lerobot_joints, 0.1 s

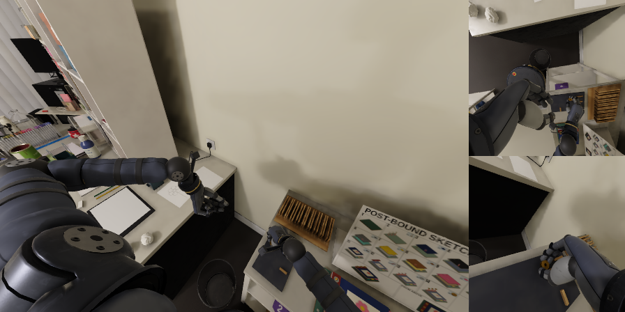R joints 25 13 -63 79 12 -48 28, 473 33 35, 0 0 -100, 82 57 -1, 13, tips 16 32 124, 24 60 125, 6 62 125, -10 40 58, -21 39 53. L joints 30 83 -48 132 83 -59 156, 388 235 305, 33 -81 -49, 19 -45 87, 17, tips 15 -31 125, 24 -62 126, 6 -63 125, -10 -40 66, -21 -39 60. Torso joints 867. Base. Camera 125 42 808, 67 37 -64, 48 -88 0
{"right_j1.pos": 24.9, "right_j2.pos": 13.0, "right_j3.pos": -62.9, "right_j4.pos": 79.4, "right_j5.pos": 11.7, "right_j6.pos": -47.5, "right_j7.pos": 28.2, "right_grip.pos": 14, "right_thumb_x.pos": 15.5, "right_thumb_y.pos": 32.3, "right_thumb_z.pos": 124.1, "right_index_x.pos": 23.5, "right_index_y.pos": 59.6, "right_index_z.pos": 125.0, "right_middle_x.pos": 6.3, "right_middle_y.pos": 61.6, "right_middle_z.pos": 125.3, "right_ring_x.pos": -9.7, "right_ring_y.pos": 39.8, "right_ring_z.pos": 58.4, "right_little_x.pos": -21.1, "right_little_y.pos": 39.5, "right_little_z.pos": 53.1, "left_j1.pos": 29.6, "left_j2.pos": 83.2, "left_j3.pos": -47.8, "left_j4.pos": 131.7, "left_j5.pos": 82.8, "left_j6.pos": -58.6, "left_j7.pos": 156.4, "left_grip.pos": 17, "left_thumb_x.pos": 14.8, "left_thumb_y.pos": -30.9, "left_thumb_z.pos": 124.6, "left_index_x.pos": 24.0, "left_index_y.pos": -62.3, "left_index_z.pos": 125.6, "left_middle_x.pos": 6.4, "left_middle_y.pos": -62.7, "left_middle_z.pos": 125.0, "left_ring_x.pos": -9.5, "left_ring_y.pos": -40.3, "left_ring_z.pos": 66.3, "left_little_x.pos": -21.0, "left_little_y.pos": -38.8, "left_little_z.pos": 59.9, "t1.pos": 866.7, "forward.pos": 0.0, "left.pos": 0.0, "turn_left.pos": 0.0}

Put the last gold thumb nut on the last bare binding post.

{"right_j1.pos": 30.0, "right_j2.pos": 17.6, "right_j3.pos": -66.8, "right_j4.pos": 84.3, "right_j5.pos": 22.6, "right_j6.pos": -47.6, "right_j7.pos": 20.1, "right_grip.pos": 0, "right_thumb_x.pos": 14.6, "right_thumb_y.pos": 41.4, "right_thumb_z.pos": 122.2, "right_index_x.pos": 23.5, "right_index_y.pos": 55.6, "right_index_z.pos": 124.0, "right_middle_x.pos": 6.1, "right_middle_y.pos": 56.6, "right_middle_z.pos": 123.3, "right_ring_x.pos": -10.3, "right_ring_y.pos": 40.9, "right_ring_z.pos": 57.4, "right_little_x.pos": -20.8, "right_little_y.pos": 40.0, "right_little_z.pos": 52.3, "left_j1.pos": 29.6, "left_j2.pos": 83.0, "left_j3.pos": -47.8, "left_j4.pos": 131.7, "left_j5.pos": 82.7, "left_j6.pos": -58.7, "left_j7.pos": 156.5, "left_grip.pos": 17, "left_thumb_x.pos": 15.5, "left_thumb_y.pos": -31.5, "left_thumb_z.pos": 123.8, "left_index_x.pos": 24.0, "left_index_y.pos": -62.2, "left_index_z.pos": 125.6, "left_middle_x.pos": 6.4, "left_middle_y.pos": -62.8, "left_middle_z.pos": 125.0, "left_ring_x.pos": -9.5, "left_ring_y.pos": -40.4, "left_ring_z.pos": 66.4, "left_little_x.pos": -20.8, "left_little_y.pos": -38.8, "left_little_z.pos": 59.9, "t1.pos": 866.9, "forward.pos": 0.0, "left.pos": -0.1, "turn_left.pos": 0.0}
